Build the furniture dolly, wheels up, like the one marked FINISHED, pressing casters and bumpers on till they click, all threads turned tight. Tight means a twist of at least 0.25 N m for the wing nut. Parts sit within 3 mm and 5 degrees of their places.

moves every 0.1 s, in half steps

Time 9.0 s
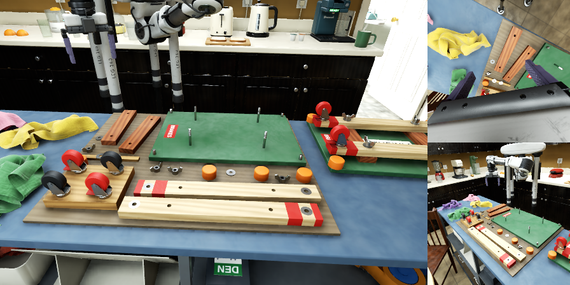C533 R407553455500600500584500554110e497507462

hold
R502508500500504500500
R506520501500508500500
R510544500500516500500
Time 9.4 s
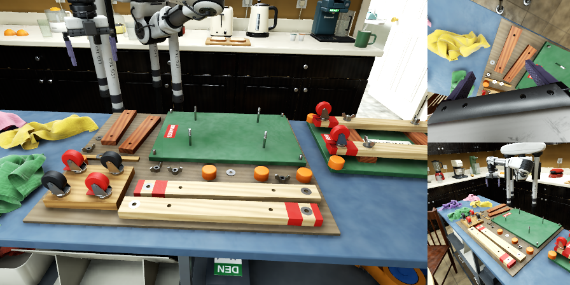C533 R408556455500600500586500550110e498508462

R516572499500526500500
R520594499500532500500
R524602500500538500460
R524604502500540500460
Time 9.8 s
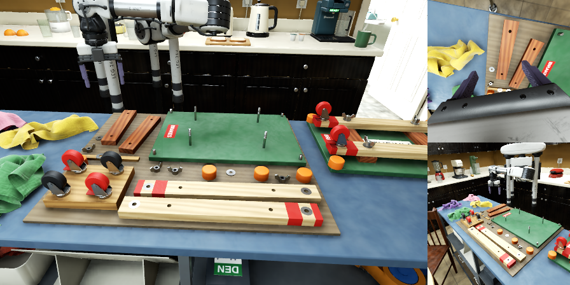C533 R413576455500600501596500527089e502521461

R524604502500538500468
R524602500500536500500
R522600500500536500500
R518584499498530500500
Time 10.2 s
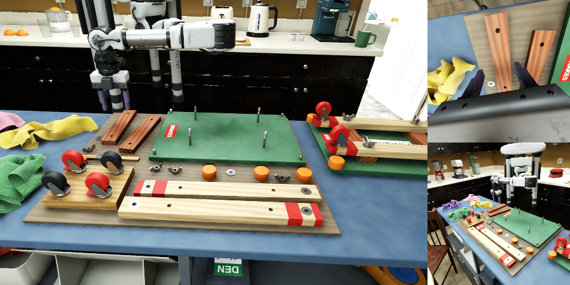C533 R417598455500600501600500501064e507535463

R512556500498518500500
R506528499500508500500
hold
hold
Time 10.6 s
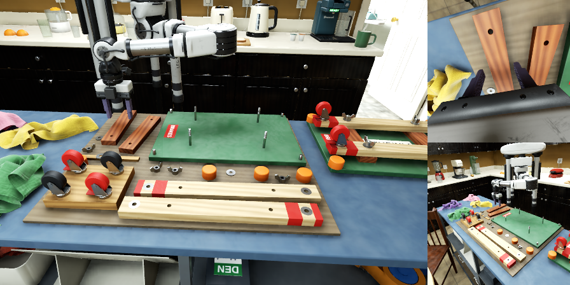C533 R418603455500600501600500495064e509539465

hold
hold
R502506500
R504516501
R502530500
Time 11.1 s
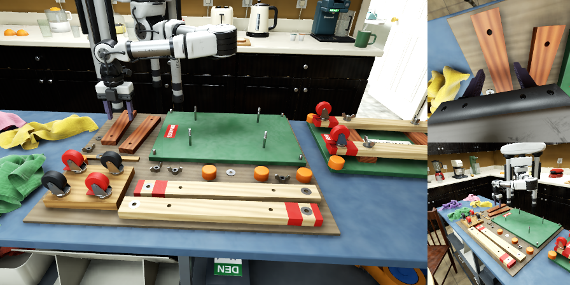C533 R419606455500600501600500495064e509539465

R500536500
R500532500
R500520500
R500510500
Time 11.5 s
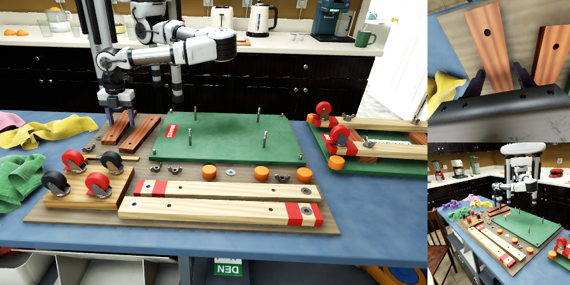C533 R419611455500600501600500495064e509542465

hold
hold
R500500500500500500460
R500500500500500500460
R500500500500500500460
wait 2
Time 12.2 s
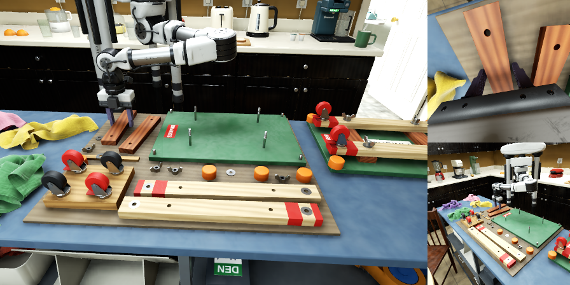C533 R419612455500600501600500495050e509542465

R500500500500500500460
R500500500500500500490
R500500500500500500490
R500500500500500500490
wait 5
R500486500
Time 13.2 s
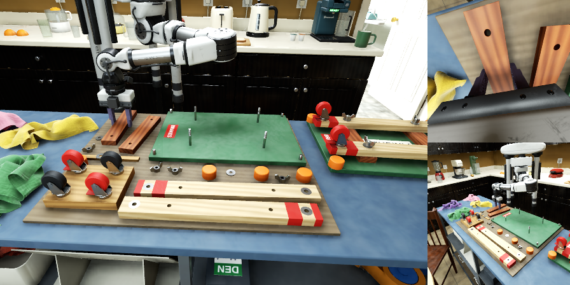C533 R419612455500600501600500495047e509542465

R502470498
R517452497
R535440494e532470540
R563446488e546478566
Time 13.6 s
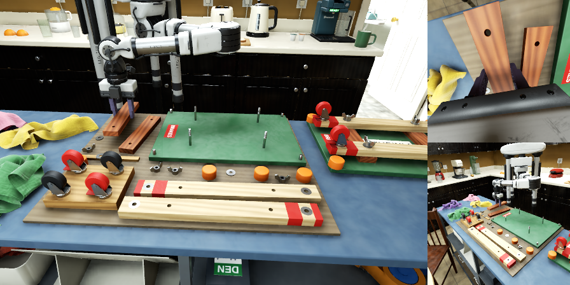C533 R424601454499600501600501495047e512537469

R584460481
R599470480
R603472478500500498500
R605472479
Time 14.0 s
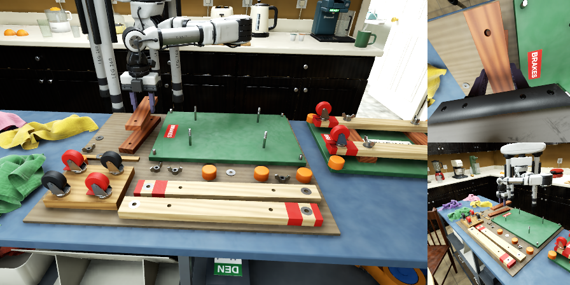C533 R445594449500600501600500495047e524534490

R605472479
R603472480
R603472480500498498500
R603472480
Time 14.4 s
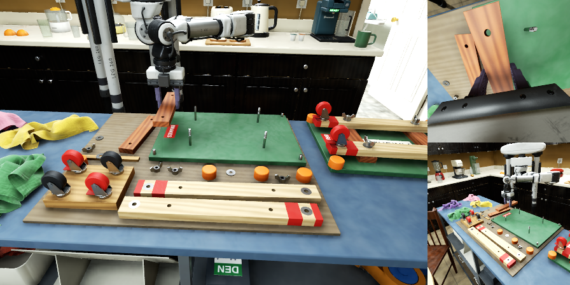C533 R467589445500600501600500495047e529532509

R599476480
R584496481
R567518487
R540528492
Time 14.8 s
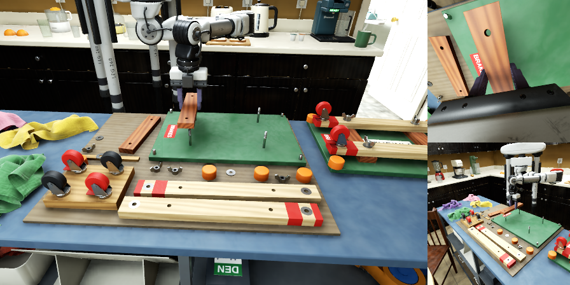C533 R483589442500600501600500496047e530533518

R517526497
R504516499
hold
hold
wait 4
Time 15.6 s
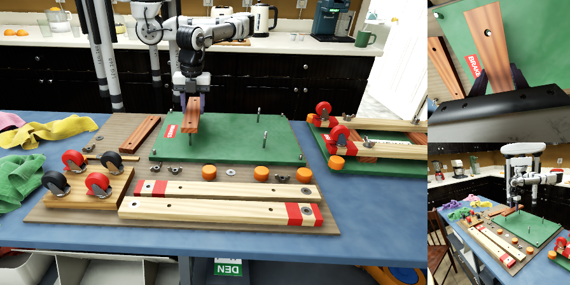C533 R484592442500600501600500495047e530535519

R498500498500500502500
R497500495499502504500
R498506498e500512500
R498512500e499514496
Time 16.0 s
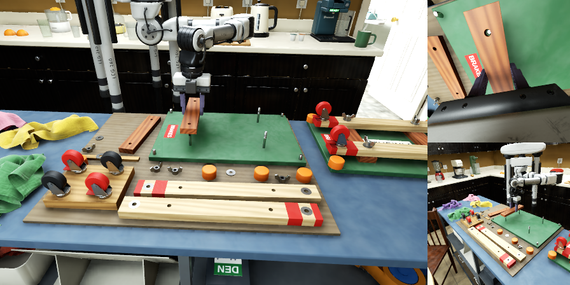C533 R484592441499600501600501495047e530536519

R500516500
R500516500
hold
hold
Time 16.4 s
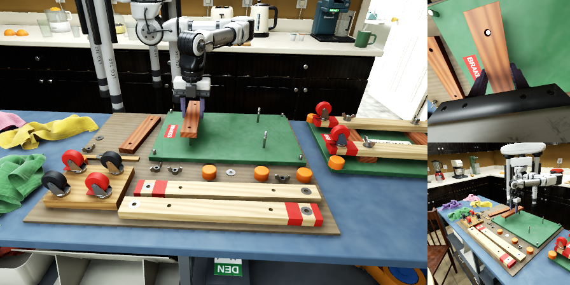C533 R484596441499600501600501495047e531538519

R500500500
hold
R500502500
R500510500
R500522500
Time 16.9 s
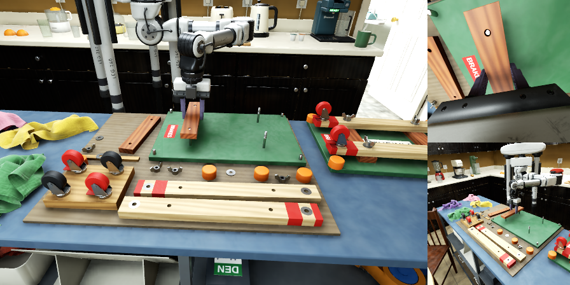C533 R484597441499600501600501495047e531539519

R500538500
R500546500
R500540500
R500528500
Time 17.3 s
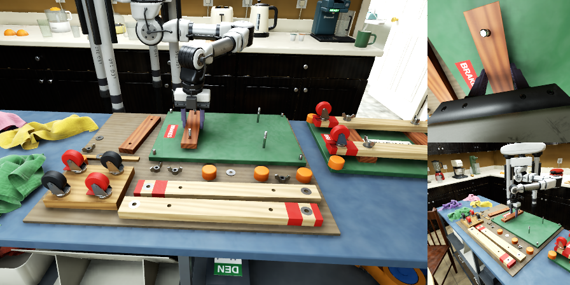C533 R484606441499600501600501495047e531543519

R500514500
hold
hold
R500500500500500500517
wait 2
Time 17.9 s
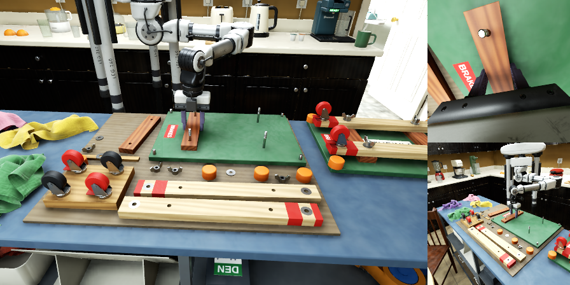C533 R484607441499600500600501495051e531544519

hold
hold
hold
R500488500
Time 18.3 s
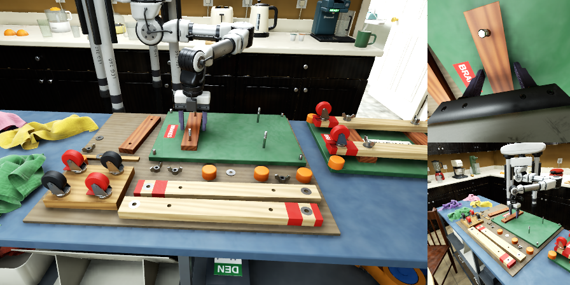C533 R484607441499600500600501495064e531544519

R498474502
R488460502
R474452500500502500500
R449462500500506500500
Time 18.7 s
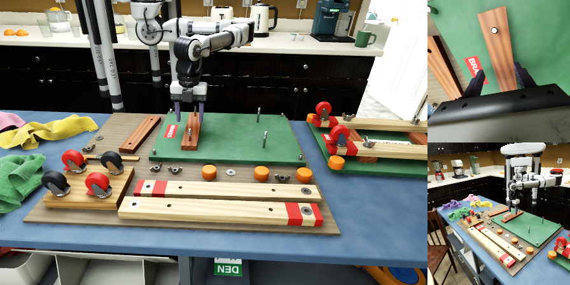C533 R480598441499600500600501494064e531540518

R427478502500508500500
R410492503502510500500e492502436
R402500504500512500500
R398504503500512500500
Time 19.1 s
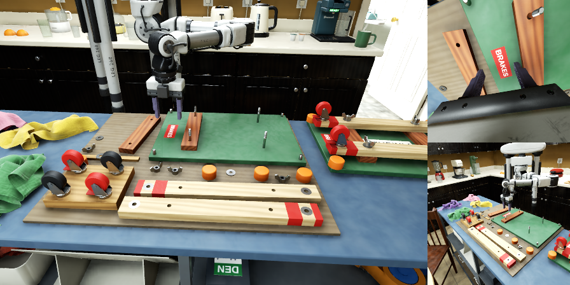C533 R461597442499600500599501486064e529539505

R400506504498510500500
R409514501498508500500
R423524501500506500500
R449528502500504500500
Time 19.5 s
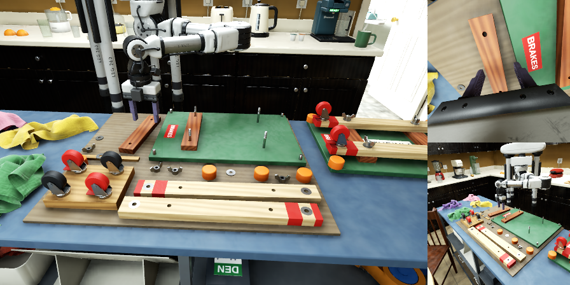C533 R443600442500600500598500480064e523539488

R473524502500504502500
R490514500
hold
R500502500
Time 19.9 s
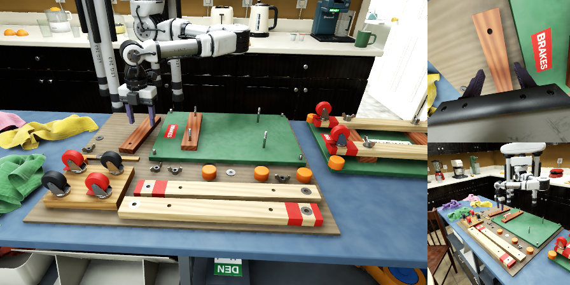C533 R441603442499600500598501479064e522541484

hold
R500500500
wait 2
R500506500500500498500
R502516500
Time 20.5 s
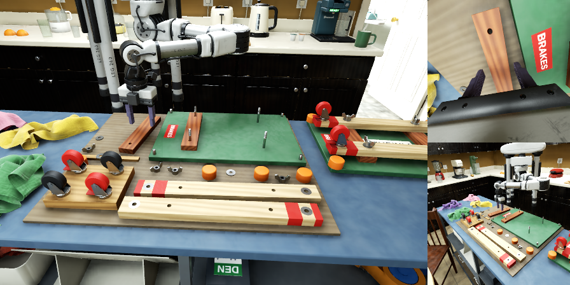C533 R441604443500600500598500479064e522541484

R502528500
R500536500
R498532500
R498522500
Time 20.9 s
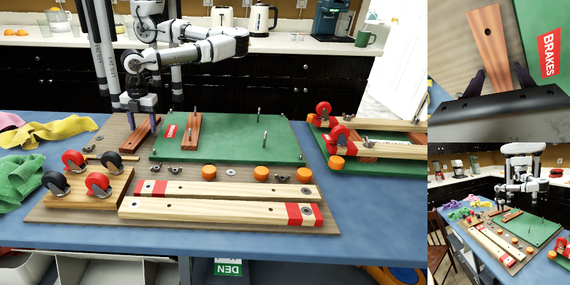C533 R441610442500600500598500479064e521544484

R500510500
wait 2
R500500500500500500460
R500500500500500500460
R500500500500500500460
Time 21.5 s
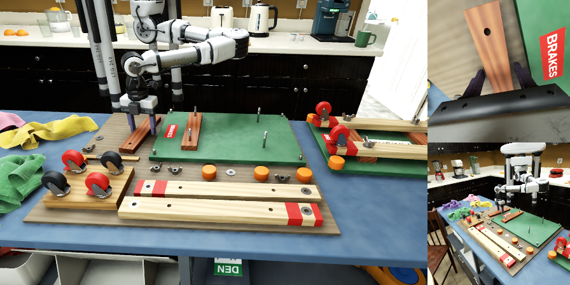C533 R441611442500600500598500479063e521545484

hold
R500500500500500500460
R500500500500500500490
R500500500500500500490
R500500500500500500490
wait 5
R500486500
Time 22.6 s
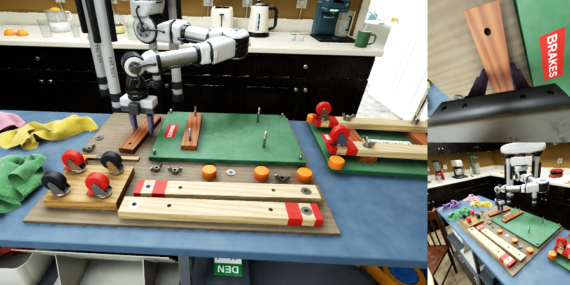C533 R441611442500600500598500479047e521545484

R500468500
R500440500
R502420500
R508410499500494500500
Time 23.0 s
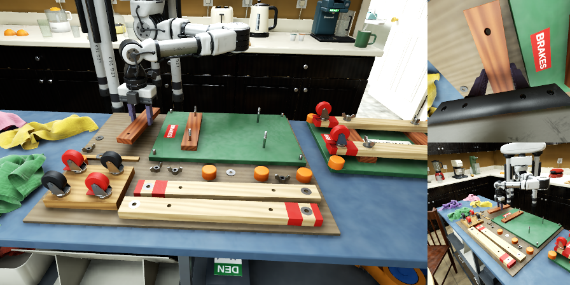C533 R441600442500600500598500479047e522539484

R516414499502484500500e506462515
R537436496502464500500e513474533
R558462493500444500500e518482550
R570484491500432500500e524490563
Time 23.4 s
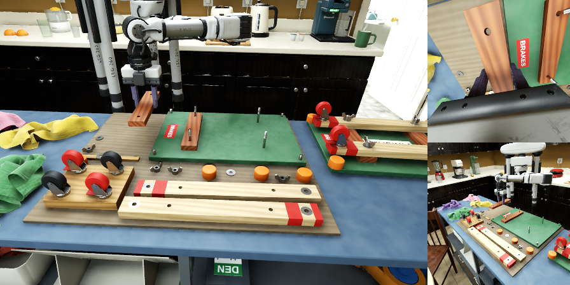C533 R448586442500600501600500504047e524532491

R576496492500428500500e522498564
R580500493500426500500e520498566
R581500491498424500500
R581500491500424498500
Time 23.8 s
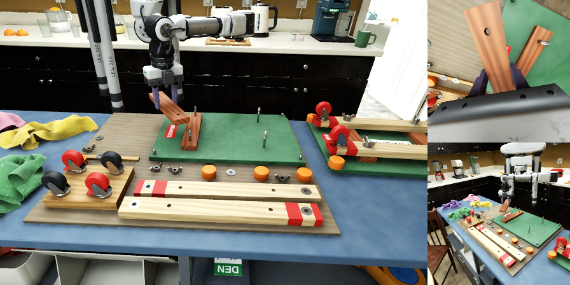C533 R463586440499600501587500549047e528532505

R580498493500426498500
R580498493500426500500
R581498491498424500500
R581498489498424498500
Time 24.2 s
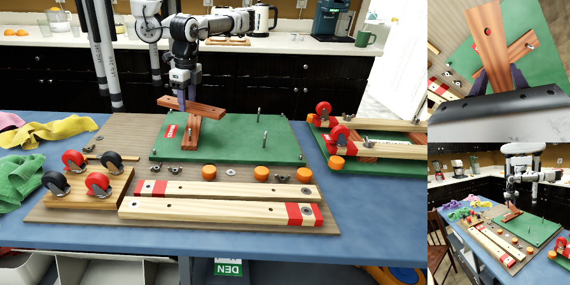C533 R482586438499600500541500591047e530530515

R581500491500426498500
R581500491500426500500
R578500493500424500500
R579498491498424500500
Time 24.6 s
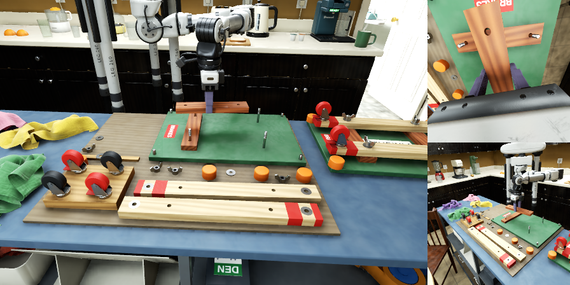C533 R499586436499600500486499599047e530529522

R581496491498426498500
R580496493500426498500
R578498493500426500500
R579500491500426500500
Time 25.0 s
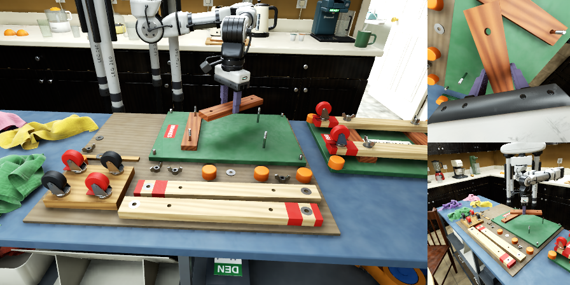C533 R514585434499600500442500581047e530527524

R581500491500424498500
R580500493498424498500
R578500493498426498500
R568508493498434500500
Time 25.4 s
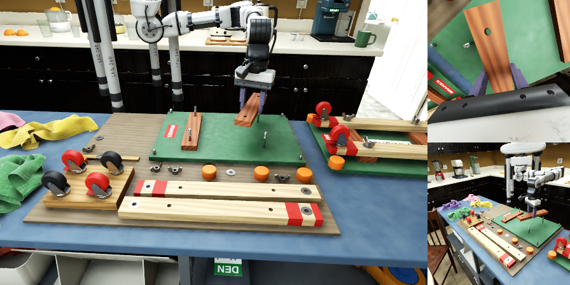C533 R531586433500600499407500538047e530526524

R554520493500448502500
R535528496500468500500
R516526499500484500500
R504516501
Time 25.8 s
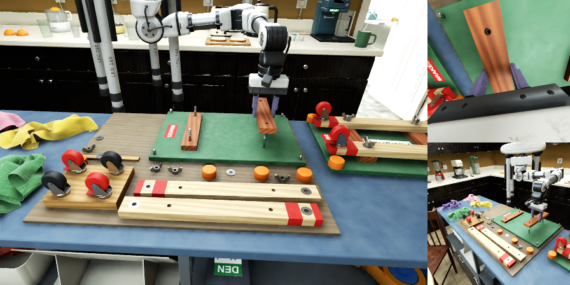C533 R541591431499600499400499505047e530529522

hold
R500500500
hold
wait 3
R498498500502502500500
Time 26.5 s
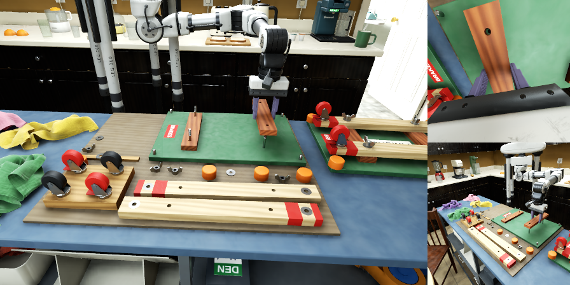C533 R541591431499600499400499504047e530529522

R498500500
R498506500
R500512500
R500516500
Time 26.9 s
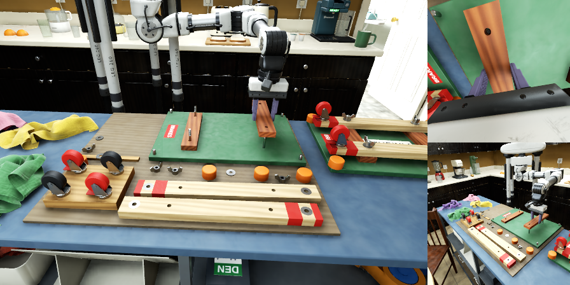C533 R541593431499600500400499505047e530530522

R500516500
R500510500
hold
hold
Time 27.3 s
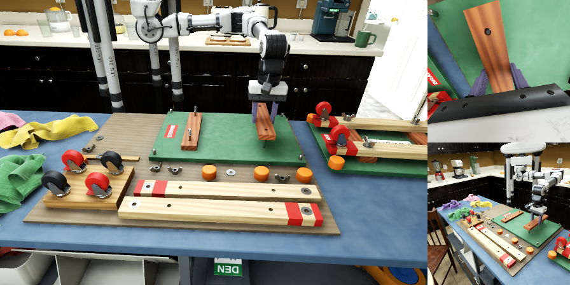C533 R541595431499600500400499505047e530531522

R500512500
R500524500
R500540500
R500546500
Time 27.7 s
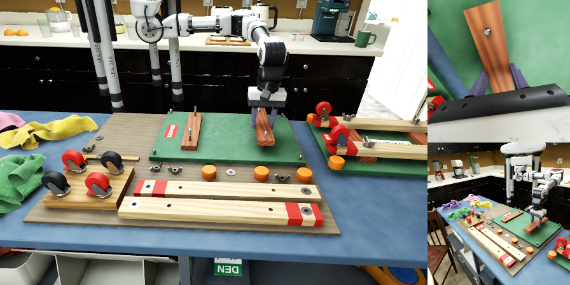C533 R541600431499600500400499505047e531533521

R498542500e501528496
R500530500
R500514500
hold
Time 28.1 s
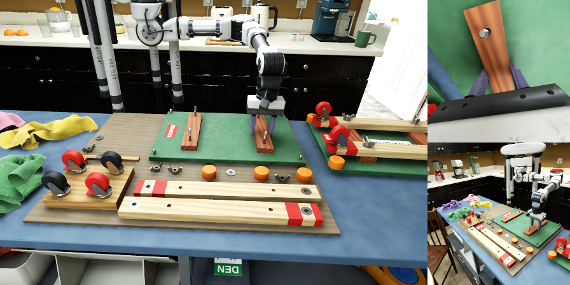C533 R541607431499600500400499505047e531537521

hold
hold
R500500500502500500517
hold
hold
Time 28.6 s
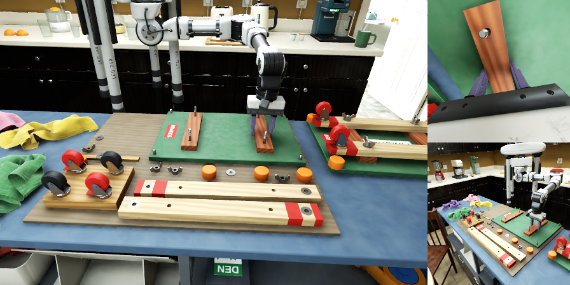C533 R541607431499600500400499505050e531537521

hold
hold
hold
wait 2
R500488500
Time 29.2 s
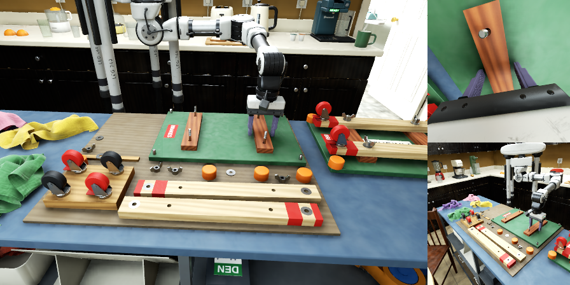C533 R541607431499600501400499505064e531537521

R500472500
R500444500
R499424496500496500500
R491424478500486500500
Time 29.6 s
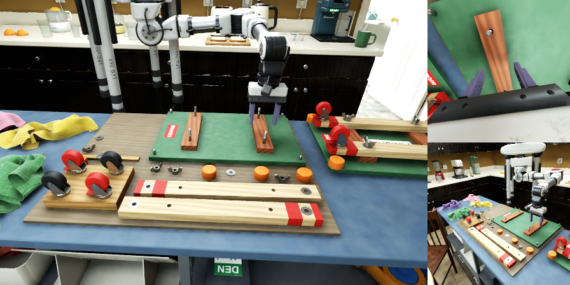C533 R541594431499600500400499503064e530532521

R483438459500474500488
R473464433500456500500
R465484415500440498500
R463496405500434498500
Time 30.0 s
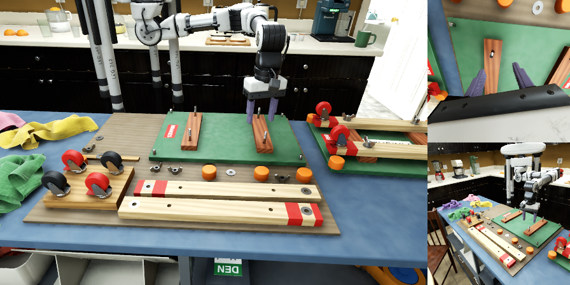C533 R535587416499600501405499468053e528527508

R461498402498434500500
R461500402500434500500
R461500404500432500500
R461500404500432498500
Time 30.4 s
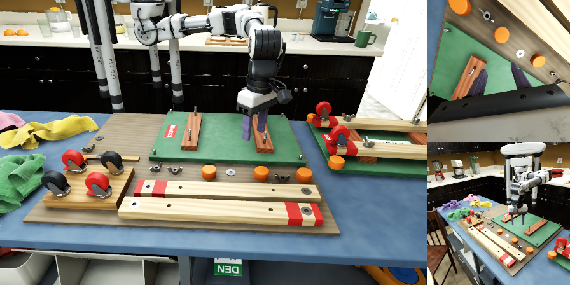C533 R526587395498600501432499427052e522527488

R461500402500434498500
R459500402500434498500
R461502404498432498500
R464514413498438498500
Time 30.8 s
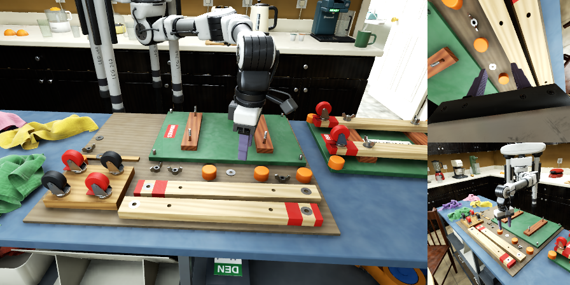C533 R518587375499600501474500403052e509528467

R472530426498448500500
R482552450498466500500
R490566474498482498500
R498558489
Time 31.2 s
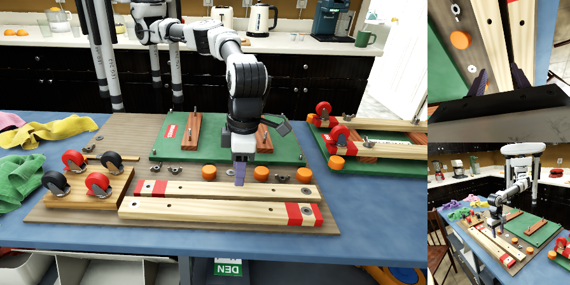C533 R514599366499600500496500400052e499535455

R499538496500498500500
R502518500
hold
hold
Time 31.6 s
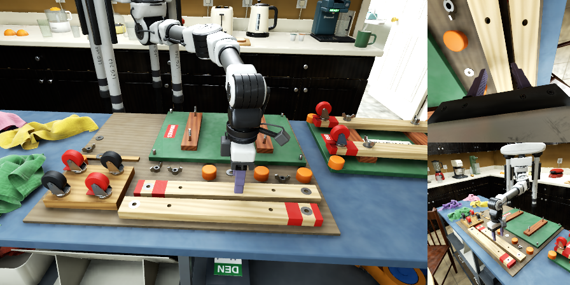C533 R514602365499600500497500400052e498538454

hold
hold
R500510500498502500500
R500520500
R500532500
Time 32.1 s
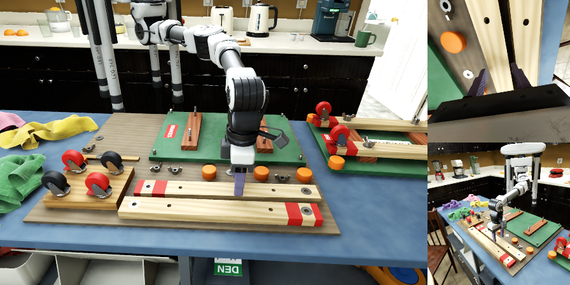C533 R514605365499600499496499400052e499539455

R498536498
R498534500
R500526500
hold
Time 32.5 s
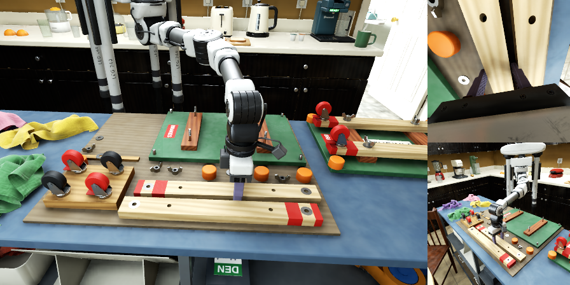C533 R514611365499600499496499400052e498542454

R500504500
hold
R500500500500500498460
R500500500500500500460
R500500500500500500460
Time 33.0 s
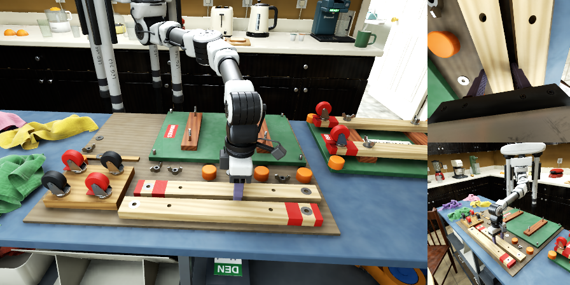C533 R514611365499600499496499400052e498542454

hold
R500500500500500500460
R500500500500500500490
R500500500500500500490
R500500500500500500490
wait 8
R500488500
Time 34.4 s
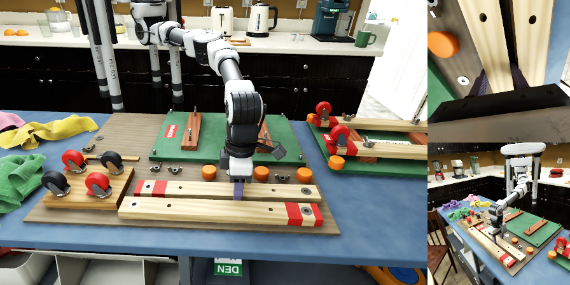C533 R514611365499600500496500400048e498542454

R500470500
R500438500
R500412502
R500404510
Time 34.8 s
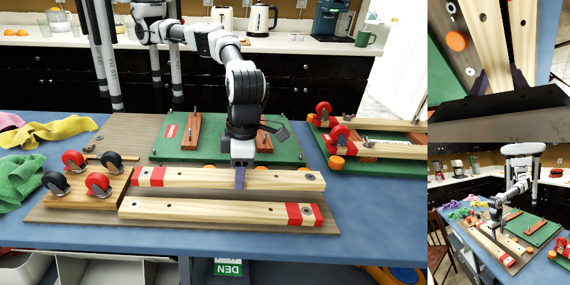C533 R514598366500600499496499400048e499537455

R502414525
R505440554
R505466580
R506486598
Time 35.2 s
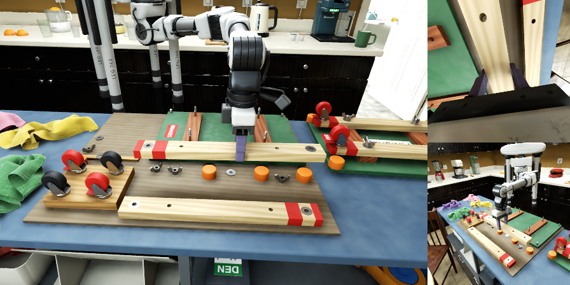C533 R515587378500600499496499400048e509527467

R505494604
R506496608
R506496608
R506496608e542488604
